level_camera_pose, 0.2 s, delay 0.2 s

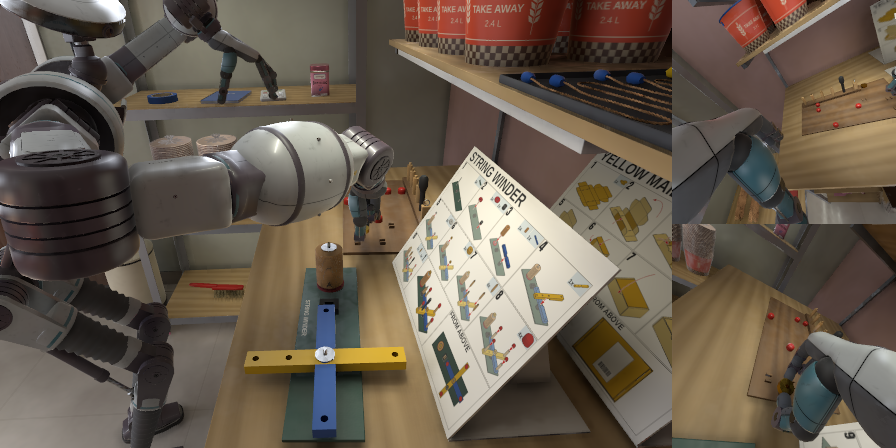R 55 448 797, 0 100 1, 30 -1 96, 11, tips 25 35 133, 26 79 135, 9 55 79. L -248 203 1148, 0 100 0, -91 0 -41, 119, tips 21 14 152, 30 -130 154, 6 -130 154. Camera 1406, -1 47 88, 100 2 0
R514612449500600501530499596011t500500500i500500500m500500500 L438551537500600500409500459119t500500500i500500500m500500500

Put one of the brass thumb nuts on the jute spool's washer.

R503599432500600500505500600000t500506498i501494498m500501499
